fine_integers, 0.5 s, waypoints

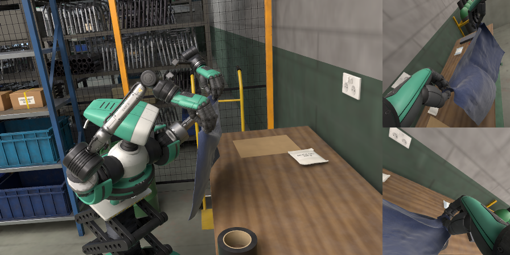R 625 -67 333, 21 17 -96, 90 35 26, 0, tips 16 47 121, 20 60 126, 4 57 125, -12 52 122, -27 54 109. L 422 248 340, 20 -4 -98, -96 19 -20, 0, tips 15 -45 121, 22 -58 125, 4 -58 126, -12 -51 122, -28 -54 109. Camera 1200 -800 642, -62 72 -31, 77 63 -10
62501,-6729,33310,16926,25141,4025,0,1603,4658,12111,1981,5988,12616,426,5659,12452,-1235,5214,12194,-2708,5405,10925,42205,24802,34049,-19017,23223,-2398,0,1548,-4522,12139,2154,-5783,12510,409,-5805,12581,-1223,-5147,12156,-2796,-5436,10902

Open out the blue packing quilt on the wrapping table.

60404,-9026,34838,17100,25382,3162,0,1820,6377,11272,1981,4089,11917,456,5013,12147,-1235,5157,12192,-2702,5402,10926,39103,22648,35143,-17902,24106,-2681,13,1815,-6309,11265,2054,-4330,11909,434,-4998,12190,-1225,-5186,12158,-2790,-5491,10903
